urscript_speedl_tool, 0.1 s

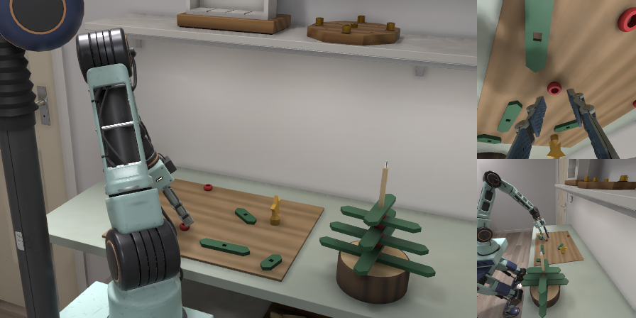R -137 692 1300, 44 88 19, -38 0 92, 44. Base. Camera 746, 1 38 93, 100 -2 0

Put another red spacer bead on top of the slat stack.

speedl(in_tool([0.027, 0.002, 0.065, 0.00, 0.00, 0.00]), a=5)
rq_move(174)
set_base([0.000, 0.000, 0.00])
